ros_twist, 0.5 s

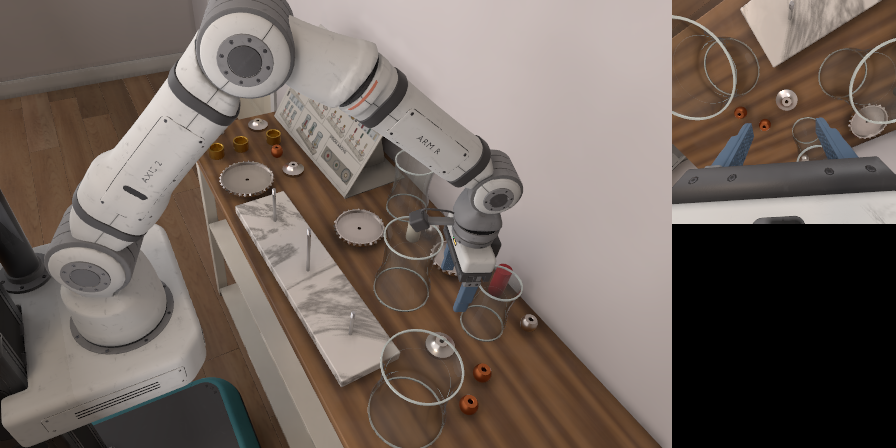R 571 -223 207, 0 0 -100, 38 92 0, 78. Base. Camera 117 -595 865, 36 62 -70, 89 -45 6

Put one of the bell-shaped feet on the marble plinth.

twist: {linear: {x: 0.034, y: -0.005, z: -0.219}, angular: {x: 0.00, y: 0.01, z: -0.10}}
gripper: {position: 0.078}
cmd_vel: {linear: {x: 0.000, y: 0.000}, angular: {z: 0.000}}
